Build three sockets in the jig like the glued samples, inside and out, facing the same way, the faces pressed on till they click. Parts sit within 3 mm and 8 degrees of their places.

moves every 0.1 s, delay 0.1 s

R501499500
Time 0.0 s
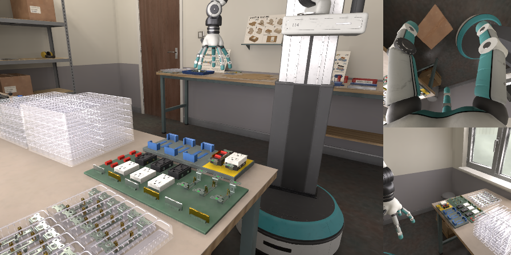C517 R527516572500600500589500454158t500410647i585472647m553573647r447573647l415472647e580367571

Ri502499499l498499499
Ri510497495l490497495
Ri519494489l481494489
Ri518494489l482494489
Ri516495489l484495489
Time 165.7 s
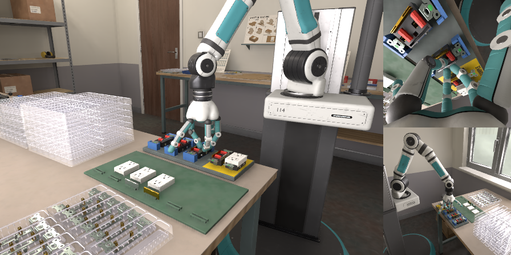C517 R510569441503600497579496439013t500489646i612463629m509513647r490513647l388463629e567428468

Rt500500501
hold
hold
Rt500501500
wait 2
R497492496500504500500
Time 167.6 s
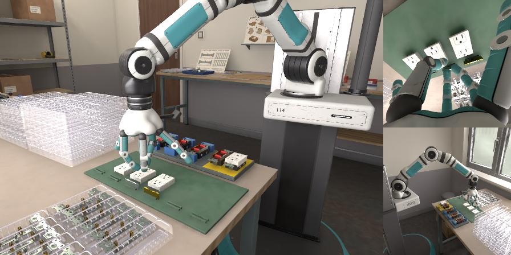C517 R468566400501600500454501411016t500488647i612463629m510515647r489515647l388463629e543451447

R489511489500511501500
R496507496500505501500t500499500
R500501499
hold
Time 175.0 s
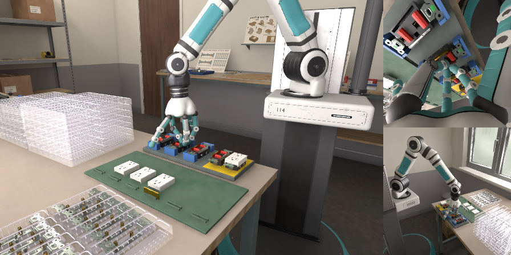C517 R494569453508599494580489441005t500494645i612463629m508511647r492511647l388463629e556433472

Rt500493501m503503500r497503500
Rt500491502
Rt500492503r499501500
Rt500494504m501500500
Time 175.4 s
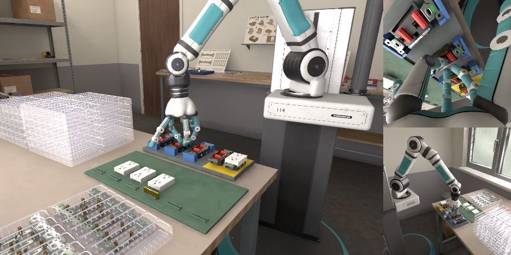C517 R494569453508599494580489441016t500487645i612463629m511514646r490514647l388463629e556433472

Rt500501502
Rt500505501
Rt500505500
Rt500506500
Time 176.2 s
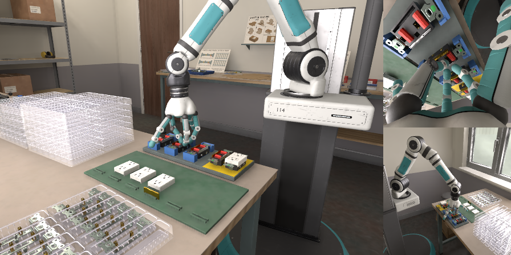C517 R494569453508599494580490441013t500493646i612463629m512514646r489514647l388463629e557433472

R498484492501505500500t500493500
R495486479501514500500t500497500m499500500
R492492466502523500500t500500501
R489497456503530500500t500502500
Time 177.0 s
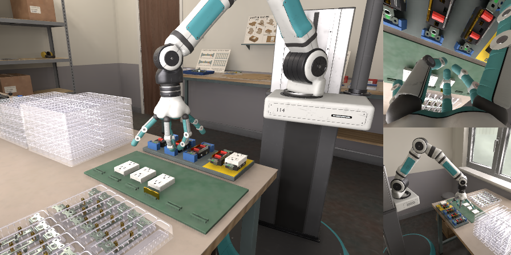C517 R487564427505600497532495405017t500487647i612463629m511515647r489514647l388463629e555436461

R486499448502536501500
R487499448502535501500
R487500450501535502500
R489503456501531502500
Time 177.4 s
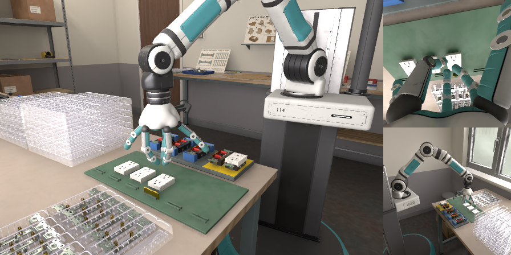C517 R480564403503600499478500403017t500488647i612463629m511515647r489514647l388463629e550444449

R491506464501525501500
R494511477500517501500
R497514489499509501500
R499509497
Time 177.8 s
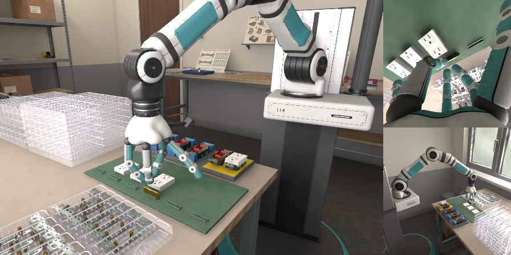C517 R476567387501600501442501418017t500488647i612463629m511515647r489514647l388463629e546453440

hold
R501499501
hold
hold
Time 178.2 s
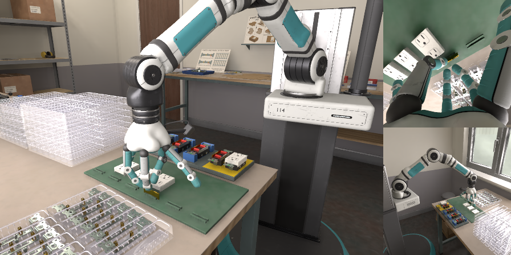C517 R475570386500600500440500420017t500488647i612463629m511515647r489514647l388463629e545455439

R501505500
R501510500
R501510500
R500508500
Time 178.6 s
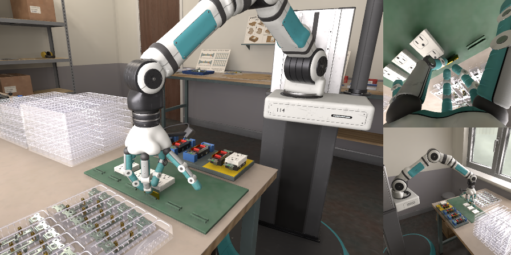C517 R475572386501600500440500420017t500488647i612463629m511515647r489514647l388463629e544456438

hold
R501501501
hold
hold
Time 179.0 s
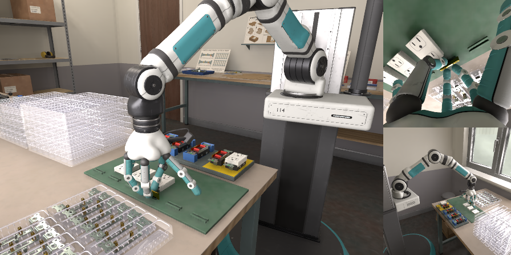C517 R475575386500600500440500420017t500488647i612463629m511515647r489514647l388463629e544457438

Rt500508498m497496500r503497500
hold
Rr503497500
Rm497497500r502497500
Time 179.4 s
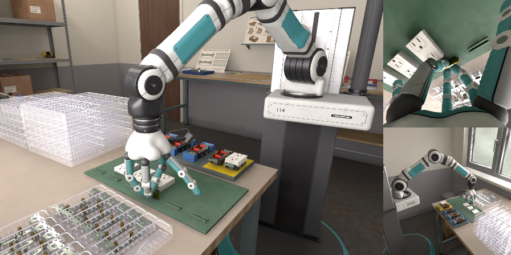C517 R475575386500600500440500420008t500494645i612463629m509512647r491512647l388463629e544457438

Rt500501499m498498499r501498499
Rm497496499r502496499
Rm497494497r503495497
Rm497493497r504493497
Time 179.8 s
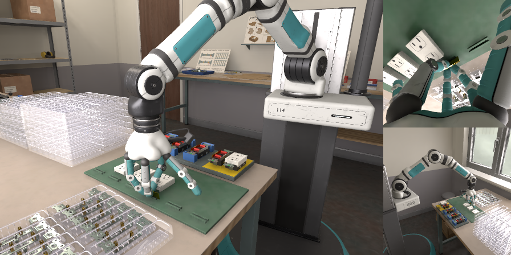C517 R475575386500600500440500420006t500495645i612463629m508511647r492511647l388463629e544457438

Rt500502499m497493496r504493496
Rt500503498m497494496r504494496
Rt500505498m497495497
hold
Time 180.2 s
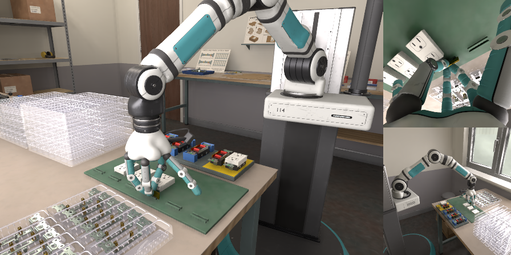C517 R475575386500600500440500420003t500493646i612463629m507508646r493508646l388463629e544457438

R500497501
R500487502500501500500
R500477505500503500500
R500472517500509500500
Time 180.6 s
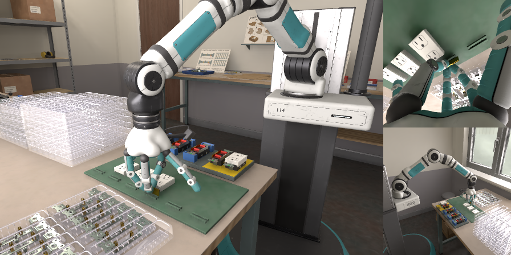C517 R475571386500600500439500421003t500494646i612463629m507509647r493509646l388463629e544456439

R500473532500517500500
R499482545500524500500
R499493552500528500500
R498498555500529500500
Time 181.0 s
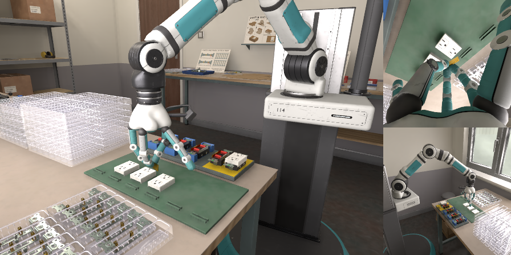C517 R475562402500600499419500442003t500494646i612463629m507509647r493509646l388463629e548447447

R499499556501530500500
R499499556501530500500
R499499556500530500500
R499499556500530500500
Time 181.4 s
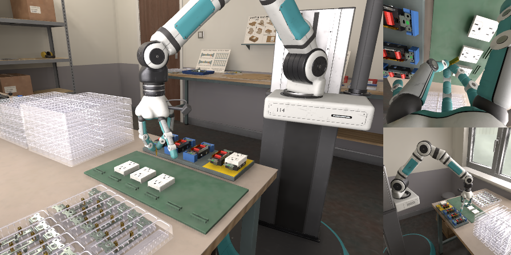C517 R474562427500600500401500484003t500494646i612463629m507509647r493509646l388463629e550440458

R499499556501529500500
R499499555501529499500
R499499554500529499500
R499499551500527500500
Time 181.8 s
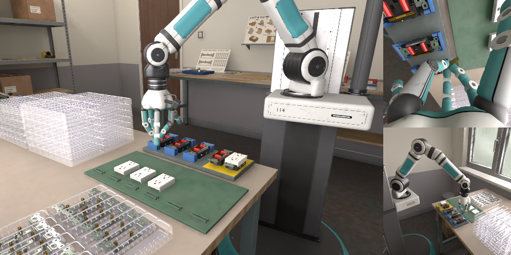C517 R474562451501600499405501530003t500494646i612463629m507509647r493509646l388463629e551436469

R499500544501524500500
R500504531501517500500
R501506518501509500500
R501504508501504500500
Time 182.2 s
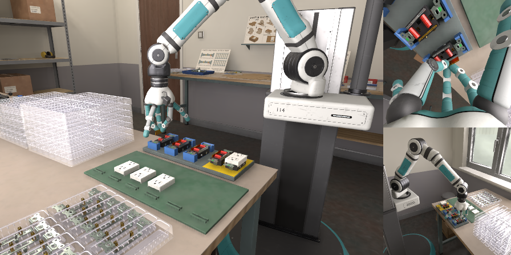C517 R474563468500600499419501558003t500494646i612463629m507509647r493509646l388463629e551435476

hold
hold
hold
hold
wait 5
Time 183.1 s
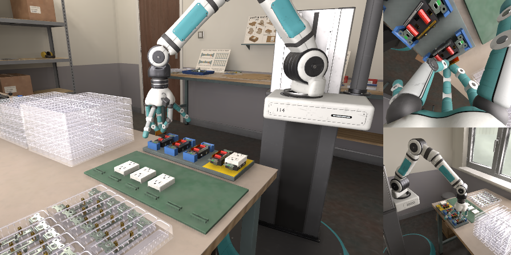C517 R474564469501600500420500560003t500494646i612463629m507509647r493509646l388463629e551436477

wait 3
R501499500
hold
hold
R500504497506499495500
R499508495510498490500
R499508496507499493500
R500505499503500498500
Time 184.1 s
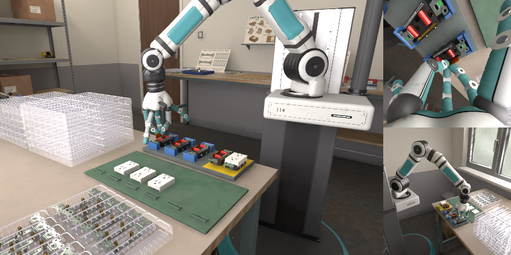C517 R473567468509599509419502559003t500494646i612463629m507509647r493509646l388463629e546439474

R501502500
R501502500
R501502500497499502500
R502502501493499505500
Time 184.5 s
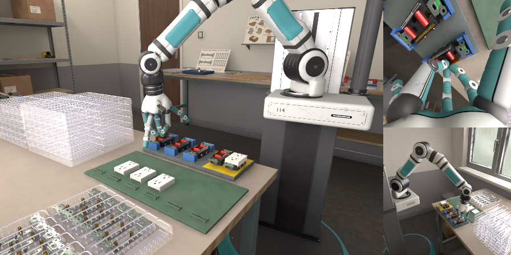C517 R473568468510599510419502559003t500494646i612463629m507509647r493509646l388463629e544441473

R503501503492500506500
R503501503493501505500
R502500502496500503500
R501499501
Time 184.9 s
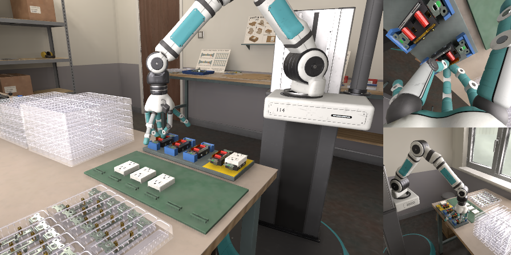C517 R474569468502600499419502559003t500494646i612463629m507509647r493509646l388463629e547438476

hold
hold
Rt500494500m503504500r497504500
hold
Rt500494500
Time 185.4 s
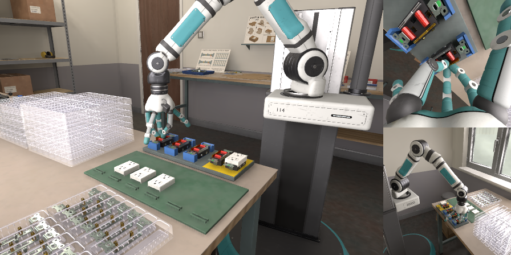C517 R474569468502600499419502558004t500493646i612463629m507509647r493509646l388463629e548438476

Rt500496500m502504500r497504500
Rt500499500m502503500r498503500
Rm501502500
Rt500501501r499501501
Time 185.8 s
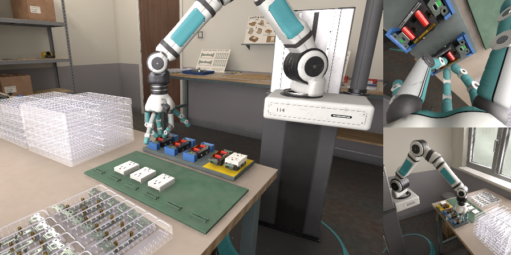C517 R474569468502600499419502558015t500487646i612463629m510513646r490513646l388463629e548438476

hold
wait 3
R501499500500501501500
R501499501501501502500
hold
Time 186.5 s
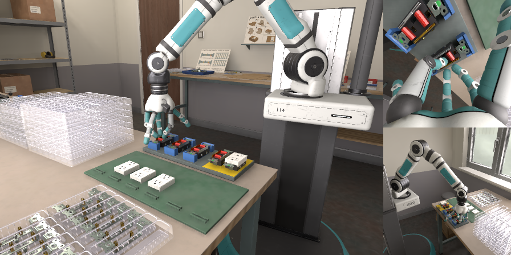C517 R474569468501600499419502559016t500488647i612463629m511514646r489515647l388463629e548438476

hold
Rt500504500m497497500r503497500
hold
Rm497497500r503497500
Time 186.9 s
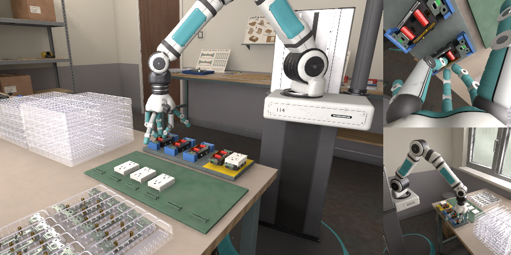C517 R474569469500600500419500559015t500488647i612463629m511514646r489514647l388463629e548438476

Rm498497500r502497500
hold
hold
hold
